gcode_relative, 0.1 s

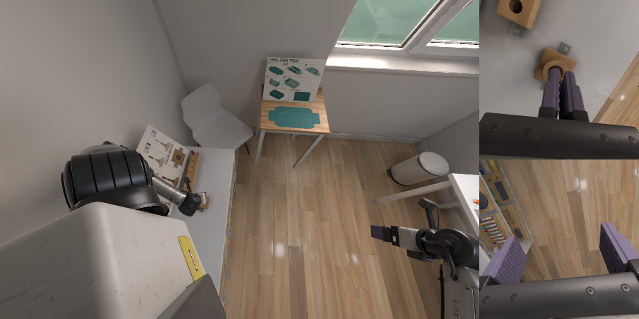R 606 -191 398, 9 15 -98, 78 -63 -2, 94. L 90 311 120, 12 35 -93, 94 -33 0, 6. Base. Head 60 65. Camera 190 53 955, 21 36 -91, 87 -50 0

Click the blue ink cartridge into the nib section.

T2 G91 G1 X-0.3 Y0.2 Z-1.8 A0.0 B0.0 C0.0 S3.0
